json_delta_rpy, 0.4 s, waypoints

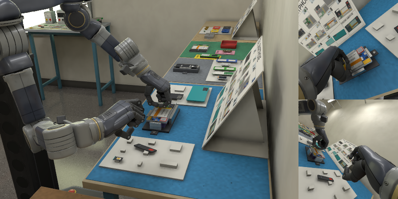R 477 -211 121, 43 64 -64, 36 53 77, 18, tips 17 24 107, 17 70 108, 6 44 74, -10 40 66, -22 39 59. L 464 43 48, 1 0 -100, -100 -1 -1, 0, tips 18 -38 105, 19 -53 107, 7 -43 74, -10 -41 66, -21 -39 59. Base. Camera 749 -922 528, -29 87 -40, 95 30 -4

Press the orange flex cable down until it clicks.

{"right": {"position": {"x": -0.1, "y": 0.2, "z": 0.0}, "rotation": {"roll": -0.1, "pitch": 0.0, "yaw": 0.0}, "thumb": {"thumb_x": 0.5, "thumb_y": 0.6, "thumb_z": 0.0}, "index": {"index_x": 0.0, "index_y": -0.1, "index_z": 0.4}, "middle": {"middle_x": 0.0, "middle_y": 0.0, "middle_z": 0.1}, "ring": {"ring_x": 0.0, "ring_y": -0.1, "ring_z": 0.0}, "little": {"little_x": 0.3, "little_y": 0.0, "little_z": -0.8}}, "left": {"position": {"x": 0.3, "y": -3.9, "z": -9.7}, "rotation": {"roll": -0.3, "pitch": 0.1, "yaw": 0.0}, "thumb": {"thumb_x": -0.8, "thumb_y": 0.1, "thumb_z": 1.4}, "index": {"index_x": -0.6, "index_y": -2.2, "index_z": 1.4}, "middle": {"middle_x": -0.3, "middle_y": 0.0, "middle_z": 1.1}, "ring": {"ring_x": 0.0, "ring_y": 0.2, "ring_z": 0.5}, "little": {"little_x": 0.4, "little_y": -0.3, "little_z": 0.7}}}
